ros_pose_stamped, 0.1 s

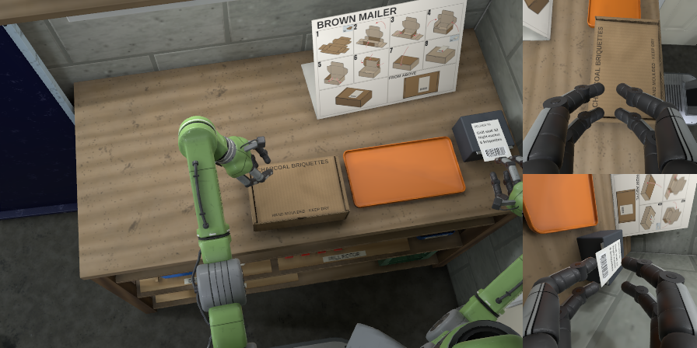R 524 -532 944, 89 0 -46, 46 -7 89, 30, tips 19 -23 146, 18 22 147, -18 23 146, -18 -23 146. L 604 77 978, 0 -53 -85, -100 -1 1, 14, tips 19 15 147, 18 -15 147, -18 -15 147, -18 15 146. Base. Camera 104 145 2204, 37 -5 -93, -15 -99 -1
right_pose: {position: {x: 0.5241, y: -0.5319, z: 0.9443}, orientation: {x: 0.624, y: 0.583, z: 0.381, w: 0.353}}
right_gripper: {position: 0.0296}
right_thumb: {thumb_x: 0.0187, thumb_y: -0.0232, thumb_z: 0.1463}
right_index: {index_x: 0.0184, index_y: 0.0224, index_z: 0.1465}
right_middle: {middle_x: -0.0184, middle_y: 0.0229, middle_z: 0.1464}
right_ring: {ring_x: -0.0184, ring_y: -0.0229, ring_z: 0.1464}
left_pose: {position: {x: 0.6037, y: 0.0774, z: 0.9783}, orientation: {x: 0.685, y: -0.674, z: 0.194, w: 0.198}}
left_gripper: {position: 0.0139}
left_thumb: {thumb_x: 0.0187, thumb_y: 0.0152, thumb_z: 0.1466}
left_index: {index_x: 0.0184, index_y: -0.0147, index_z: 0.1466}
left_middle: {middle_x: -0.0184, middle_y: -0.0149, middle_z: 0.1466}
left_ring: {ring_x: -0.0184, ring_y: 0.0146, ring_z: 0.1465}
base: {forward: 0.0000, left: 0.0000, turn_left: 0.000}

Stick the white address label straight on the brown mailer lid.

right_pose: {position: {x: 0.5224, y: -0.5535, z: 0.9237}, orientation: {x: 0.585, y: 0.597, z: 0.396, w: 0.380}}
right_gripper: {position: 0.0299}
right_thumb: {thumb_x: 0.0187, thumb_y: -0.0225, thumb_z: 0.1464}
right_index: {index_x: 0.0184, index_y: 0.0227, index_z: 0.1466}
right_middle: {middle_x: -0.0184, middle_y: 0.0231, middle_z: 0.1465}
right_ring: {ring_x: -0.0184, ring_y: -0.0231, ring_z: 0.1465}
left_pose: {position: {x: 0.6063, y: 0.0778, z: 0.9793}, orientation: {x: 0.680, y: -0.680, z: 0.195, w: 0.195}}
left_gripper: {position: 0.0142}
left_thumb: {thumb_x: 0.0187, thumb_y: 0.0153, thumb_z: 0.1466}
left_index: {index_x: 0.0184, index_y: -0.0145, index_z: 0.1468}
left_middle: {middle_x: -0.0184, middle_y: -0.0146, middle_z: 0.1467}
left_ring: {ring_x: -0.0184, ring_y: 0.0150, ring_z: 0.1466}
base: {forward: 0.0000, left: -0.0001, turn_left: 0.000}
